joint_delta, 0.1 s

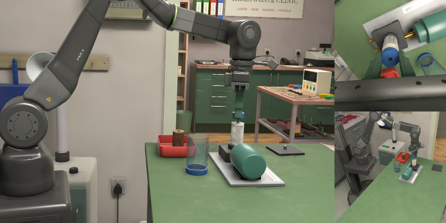R joints -2 41 61 0 79 -150, 647 -49 147, 0 0 -100, -48 -88 0, 31. Torso joints 412. Camera 136 -1023 352, 28 94 -19, 96 -28 3

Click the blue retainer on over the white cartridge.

R500505509500486500469
